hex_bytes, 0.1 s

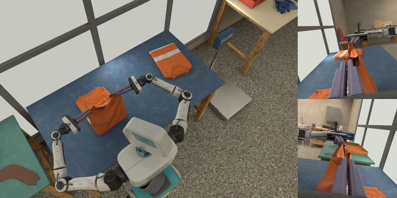R -184 1415 839, -87 5 -49, -50 -4 87, 5. L -370 1415 695, 70 5 71, 71 4 -70, 4. Base. Camera 1684, 2 87 49, 100 -3 0

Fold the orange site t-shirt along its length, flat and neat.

800800800800800800FFF800800800800800800FFF8D68007FE
